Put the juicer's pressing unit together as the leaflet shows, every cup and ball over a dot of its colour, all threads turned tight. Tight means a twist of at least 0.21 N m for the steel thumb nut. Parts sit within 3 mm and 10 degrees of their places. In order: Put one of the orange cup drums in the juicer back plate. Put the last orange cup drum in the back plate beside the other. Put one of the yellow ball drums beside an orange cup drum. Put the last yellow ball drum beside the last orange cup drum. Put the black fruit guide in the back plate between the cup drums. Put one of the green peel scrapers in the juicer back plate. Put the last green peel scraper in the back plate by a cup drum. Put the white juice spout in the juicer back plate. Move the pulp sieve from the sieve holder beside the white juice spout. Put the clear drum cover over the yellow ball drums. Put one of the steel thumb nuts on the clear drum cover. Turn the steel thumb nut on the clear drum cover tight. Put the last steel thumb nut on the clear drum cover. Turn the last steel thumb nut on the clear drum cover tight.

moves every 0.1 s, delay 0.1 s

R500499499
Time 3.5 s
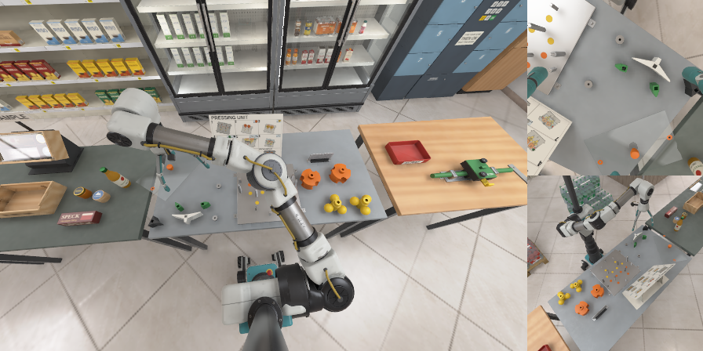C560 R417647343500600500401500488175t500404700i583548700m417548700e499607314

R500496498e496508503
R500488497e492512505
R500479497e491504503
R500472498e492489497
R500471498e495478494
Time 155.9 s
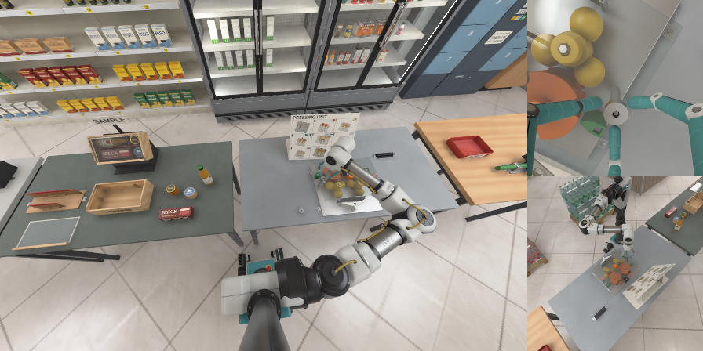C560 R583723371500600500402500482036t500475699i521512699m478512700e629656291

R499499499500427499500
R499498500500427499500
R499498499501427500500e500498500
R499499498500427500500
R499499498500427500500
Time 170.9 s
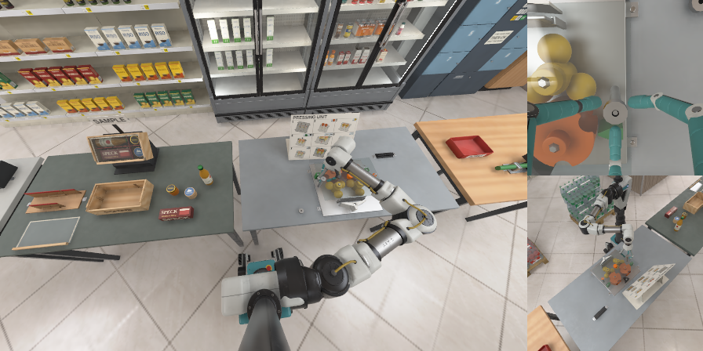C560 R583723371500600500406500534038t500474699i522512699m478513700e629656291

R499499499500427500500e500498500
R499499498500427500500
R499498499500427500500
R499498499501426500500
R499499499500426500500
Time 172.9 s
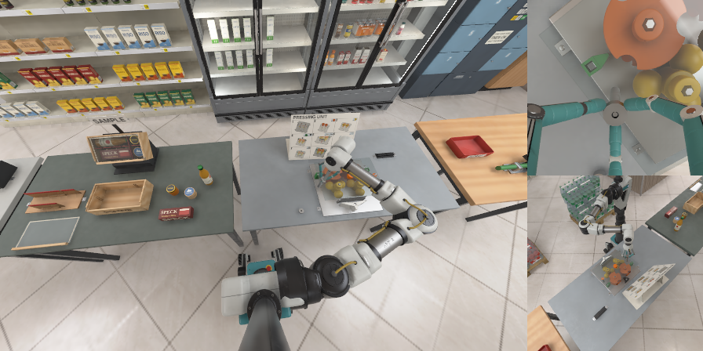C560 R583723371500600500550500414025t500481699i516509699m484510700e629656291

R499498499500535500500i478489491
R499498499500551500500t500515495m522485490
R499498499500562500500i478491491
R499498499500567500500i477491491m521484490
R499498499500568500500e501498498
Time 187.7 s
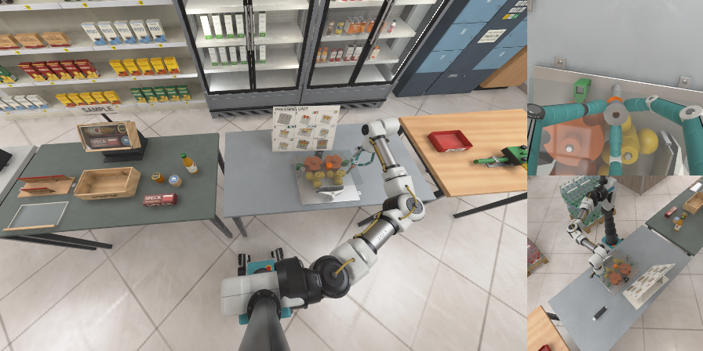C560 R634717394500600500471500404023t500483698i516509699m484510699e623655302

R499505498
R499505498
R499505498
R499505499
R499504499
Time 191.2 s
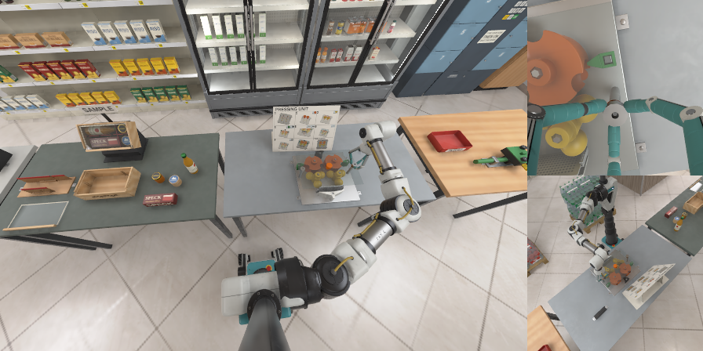C560 R634722394500600500575500434024t500482699i514510698m483508699e623659302

hold
hold
hold
hold
hold
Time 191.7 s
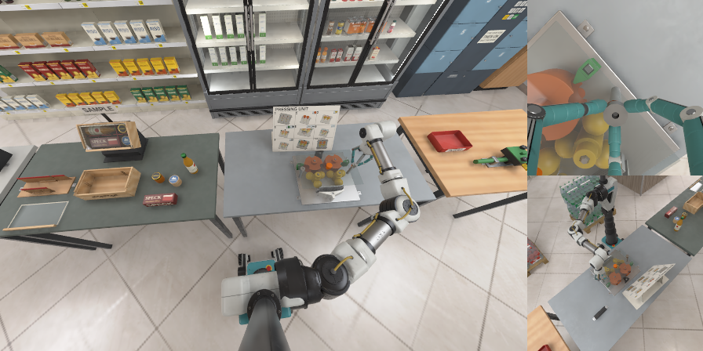C560 R634722394500600500540500408024t500482699i514510698m483509699e623660302

R499500499500501499500t500505498i491495497m509497497e499497501
R499500499500503499500t500501500i500500501m500500501
R499500498500501500500t500499500i501500500m499500500
R499500498500497500500t500498500i501501500m499500500
R499500498500489500500t500498500i501501499m499501499
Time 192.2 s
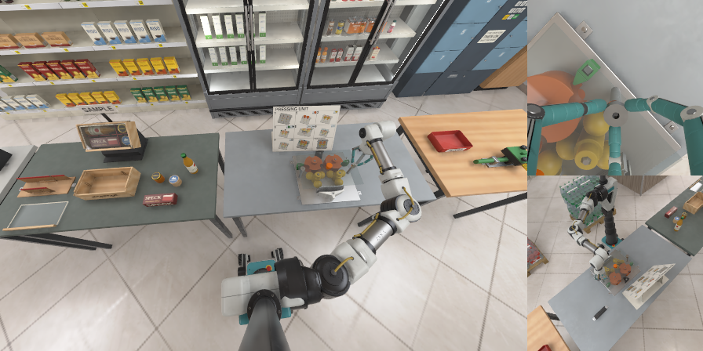C560 R634722394500600500538500408027t500481699i516510699m481510699e623658302

R499499498500479500500t500497500i502501500m498502500
R499498498500461500500i502501500m498502500
R499497498500445500500
R499497499500433500500t500498500i502501500
R499497499500429500500i503501500
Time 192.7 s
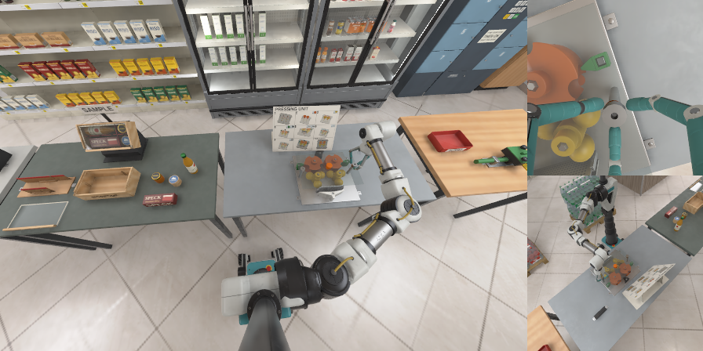C560 R634722394500600500578500437033t500478699i518512699m479512699e623659302

R499497499500427500500t500498501e498496502
R499497498500427500500i502500501
R499496498500427500500
R499497498500427500500m499501501
R499498499500427500500
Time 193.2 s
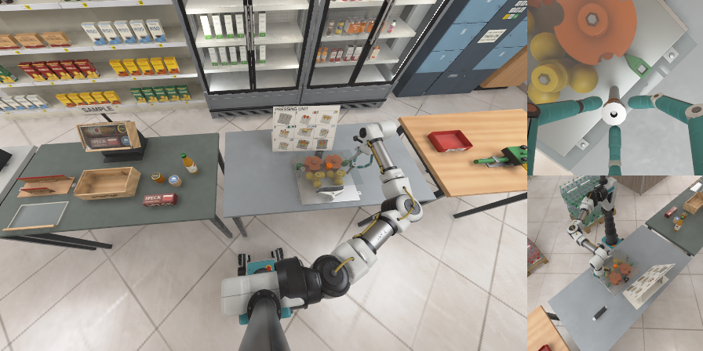C560 R634722394500600500592500539037t500475700i522513700m479512699e623658302

R499499499500427500500
R499498498500427500500e498498503
R499498498500427500500
R499498498500427500500
R499499498500427500500
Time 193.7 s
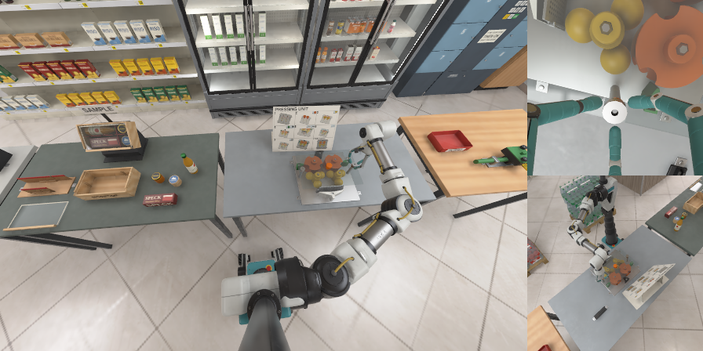C560 R634722394500600500508500600037t500475700i521512700m478513700e623657302

R499499499500427500500
R499498499500427500500e498497502
R498498499500427500500
R499498498500427500500
R498498498500427500500
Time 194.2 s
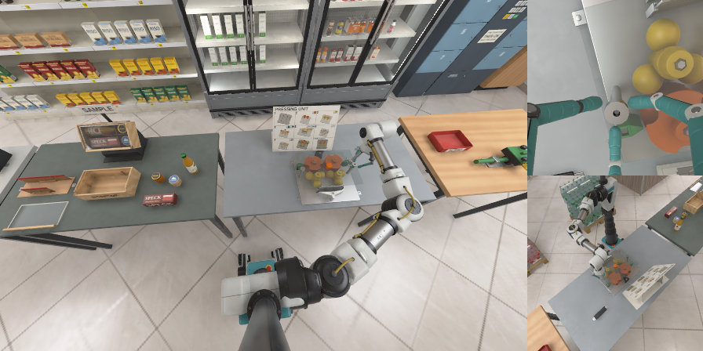C560 R634722394500600500416500554037t500475700i521512700m478513700e623657302

R499498498500427500500
R499498499500427500500
R499498499500427500500e497500502
R498498499501427500500
R498498498501427500500
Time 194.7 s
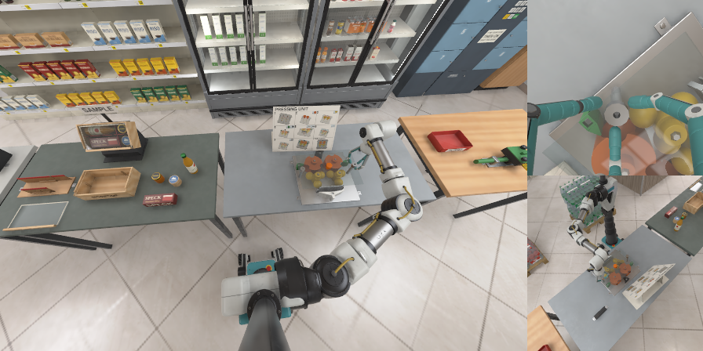C560 R634722394500600500413500451037t500475700i521512700m478513700e622657302

R499499498500427500500
R499499499500431500500e498497502
R499499499500451500500
R499497499501474500500
R499497498
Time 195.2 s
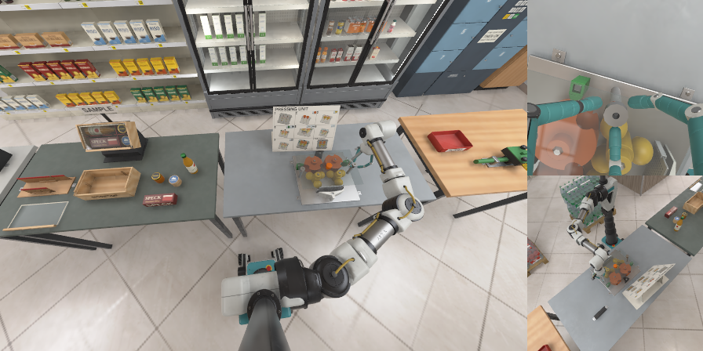C560 R634722394500600500488500401037t500475700i521512700m478513700e623656302

R499498498
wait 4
R499498498
hold
hold
R498498498t500505500i495497500m505497500
R498498498500502500500
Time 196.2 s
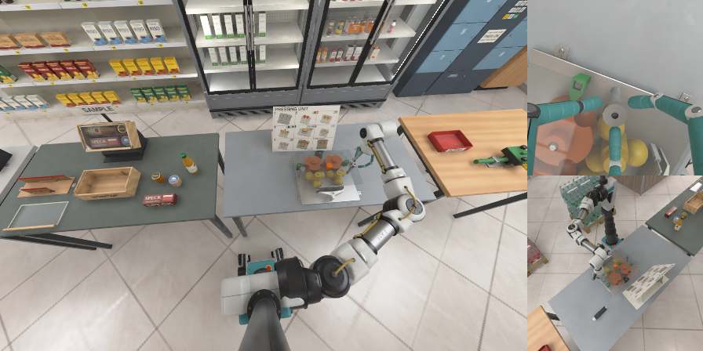C560 R634722394500600500492500400037t500475700i521512700m478513700e623656301

R498498498500504500500t500506500i495497500m505497500
R499498498500506500500t500505500i495497500m505497500
R499498498500511499500t500504499i494497498m506497498
R499498499500518499500t500510497i487493495m514492495
R499499499500536500500t500516494i480489491m521487491
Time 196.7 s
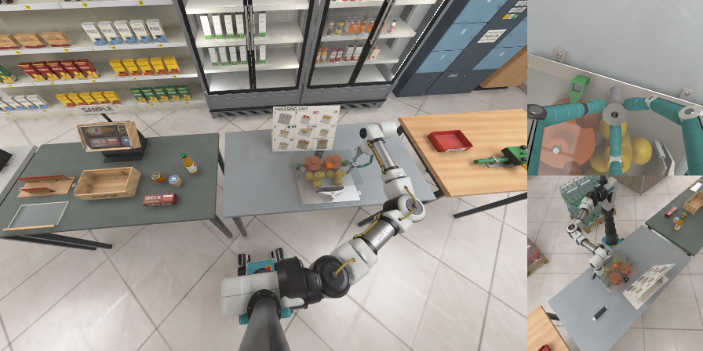C560 R634722394500600500483500402025t500481700i516509700m483511700e623656301

R499498499500553500500t500516494i480489492m521486491
R499498498500566500500m520486491
R499498498500571500500
R499498498500572500500i480488492m519485492e498500502
R499498499500573500500
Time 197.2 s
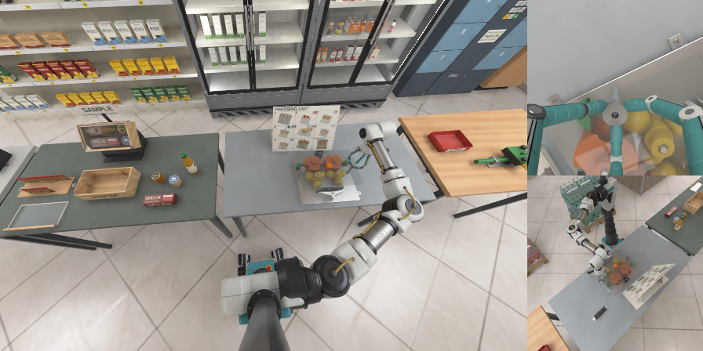C560 R634722394500600500415500447023t500483699i515509699m485511699e623657301

R499498499500573500500
R499498499500573500500
R499498499500573499500
R500498499500573499500
R500498499500573499500i479489492m518484492e497501503
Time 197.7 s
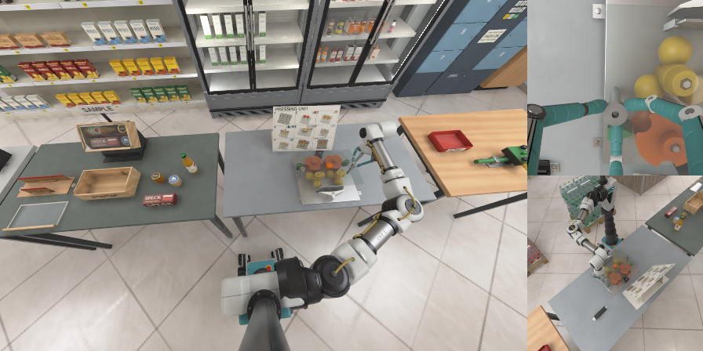C560 R634722394500600500413500549023t500483699i515509699m485511699e623657301

R500498499501573500500
R500498498501573500500
R500498498500573500500
R500498498500573500500e498500504
R500498498500573500500
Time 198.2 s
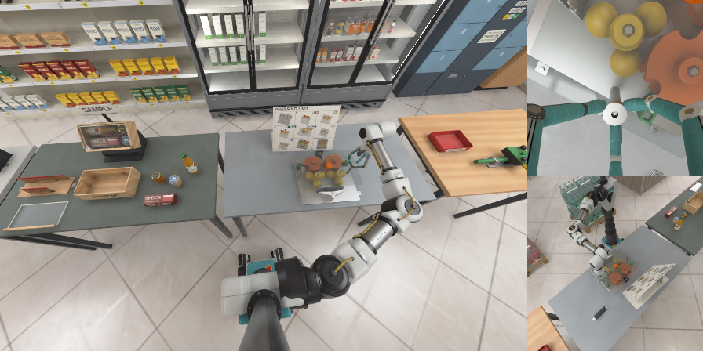C560 R634722394500600500503500600023t500482699i515508699m485510699e623658301

R500498498500572499500
R500498498500572499500
R500498498500573500500t500515495i479490492m517484492
R500498498500573500500e498499502
R500498498500573500500
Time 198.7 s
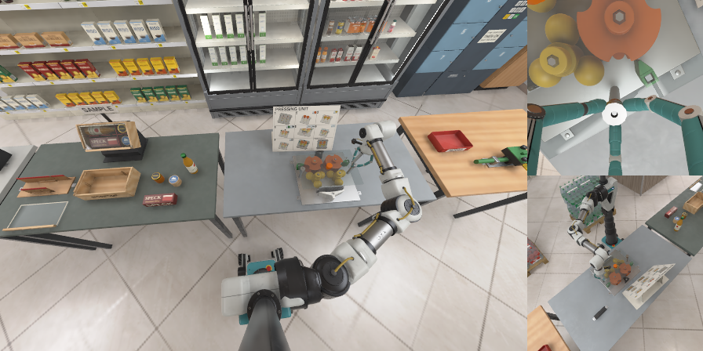C561 R634722394500600500589500545023t500482699i515508699m484509699e623658301

R499498497500573500500
R499498497500573499500
R499498497500573499500i481490492m518486492
R499498498500573500500
R498498498500569500500e497501504
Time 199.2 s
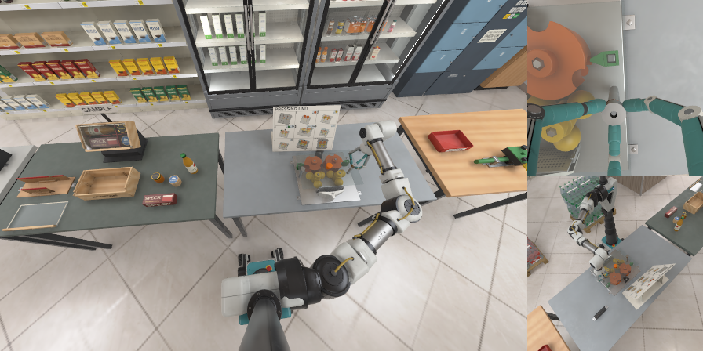C561 R634722393500600500582500442023t500481699i514508699m484508699e623658301

R498498498501548500500
R498498498500525500500
R498498499500509500500
Ri482489493
hold
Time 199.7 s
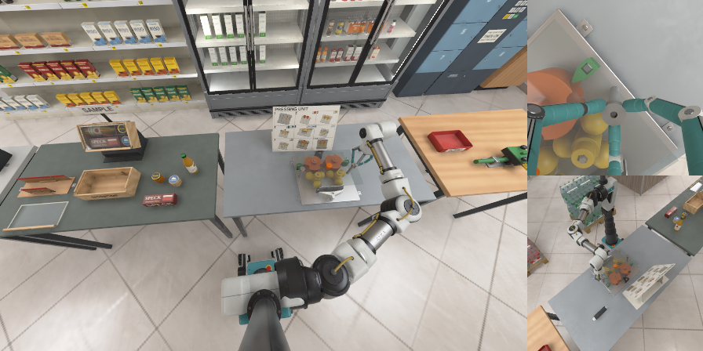C560 R634722394500600500541500409023t500482699i514508699m484508699e623659301

hold
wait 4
R498497499501502500500t500508498i491494497m509493497
R498497499501503500500t500499500i499500500m500500501
R498498499500501500500i501500500m499500500
R498498499500497500500t500498500i501500500m499500500
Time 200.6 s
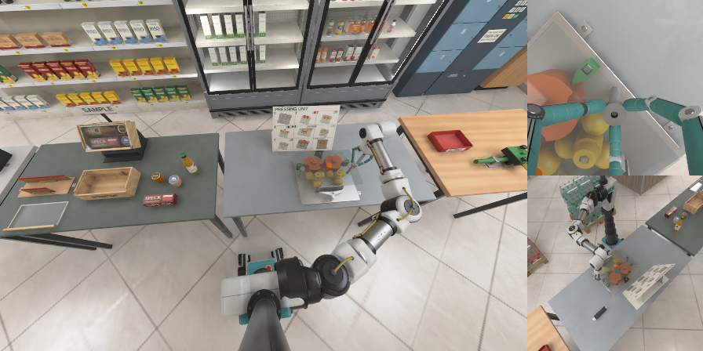C560 R633722394500600500539500408026t500481699i516509700m483510700e622658301

R498498499500489500500t500498500i501501499m498500499
R498498499500480500500t500497500i501501499m498500499
R499498498500462500500i503501499m497501499
R499499498500445500500
R499499498500433500500t500499500i503501500m498501500
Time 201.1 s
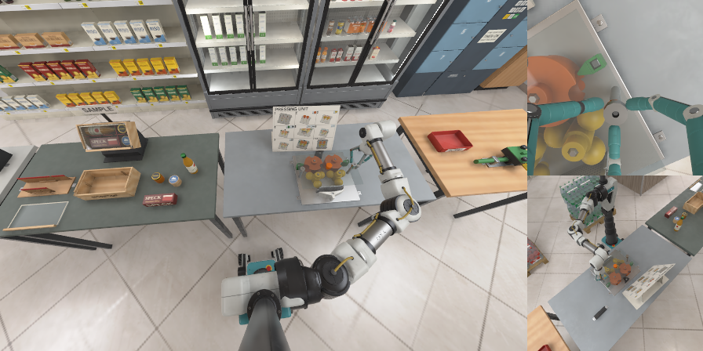C560 R633722394500600500565500424033t500477699i519511699m480511699e622659302

R499498498500429500500t500499500m499501500e498499502
R499498499500427500500t500498500
R499498499500427500500
R499499499500427500500e498498502
R499498498500427500500
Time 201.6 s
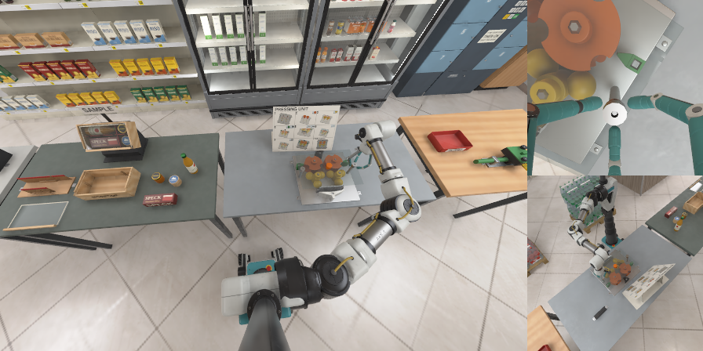C560 R633722394500600500598500519037t500475699i521512699m478512699e622658302

R499498498500427500500
R499498498500427500500
R499498499500427500500
R499498499500427500500e498498504
R499498498500427500500
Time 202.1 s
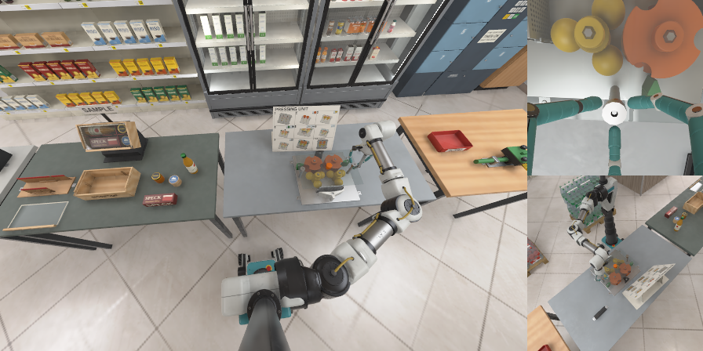C560 R634722394500600500529500596037t500475699i521512699m478512699e623658302

R499498498500427500500
R499499498500427500500
R499499499500427500500
R499498499500427500500e498498503
R499498498500427500500
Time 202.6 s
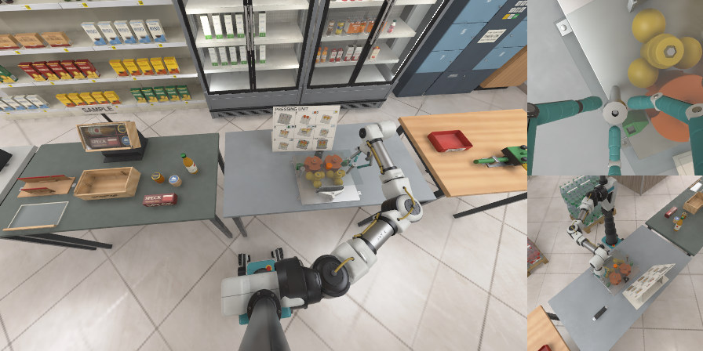C560 R634722394500600500429500570037t500475699i521512699m478512699e623657301

R499498498500427500500
R498498498500427500500
R498498499500427500500
R498498499500427499500e498497502
R499498498500427500500
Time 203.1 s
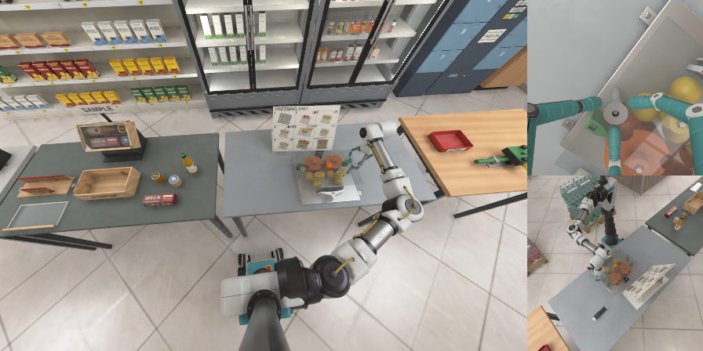C560 R633722394500600500405500470037t500475699i521512699m478512699e623657301

R499498498500427500500
R499499498500427500500
R499499499500431500500
R499498499500451500500
R499498499500474500500
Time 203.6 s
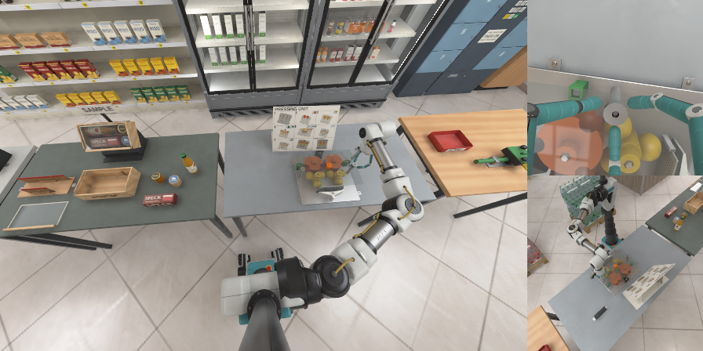C560 R633722394500600500479500402037t500475699i521512699m478512699e623656302

hold
hold
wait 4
R499498497
hold
hold
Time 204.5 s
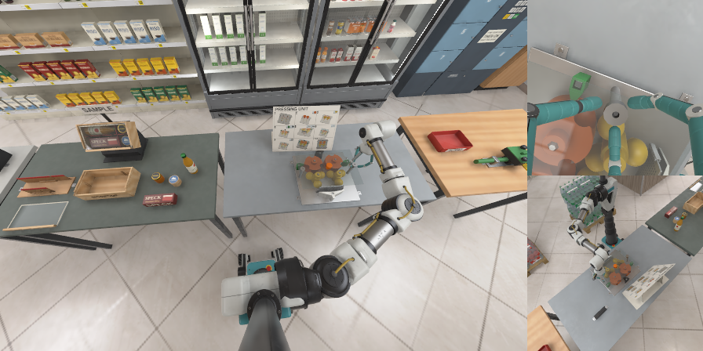C560 R634722394500600500493500400037t500475699i521512699m478512699e623656302

hold
R499499499
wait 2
R499498498501501500500t500504500i496498500m504498500
R499498498501502500500t500509500i492496500m508496500
R499498498501504500500t500504499i495497499m505498499
R499498499500506500500t500500501i500500501m501500500
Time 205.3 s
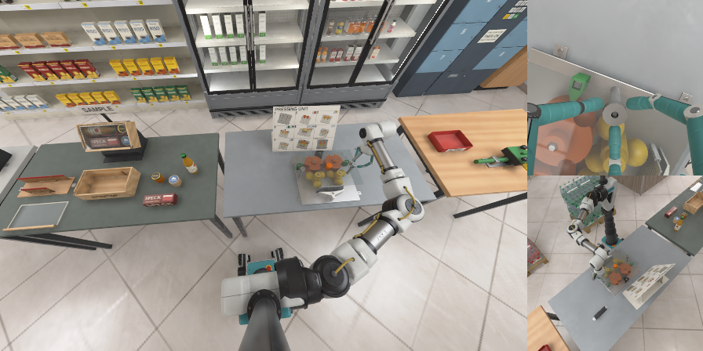C560 R634722394500600500492500400029t500479699i517510699m482510699e623656301

R499498499500511500500t500503499i497498499m505497499
R498498499500518500500t500510497i488493496m513493496
R499499499500536500500t500515495i481489493m519489493e497500503
R499498499500553500500t500511496i484492494m515490494
R499498499500566500500i484494495
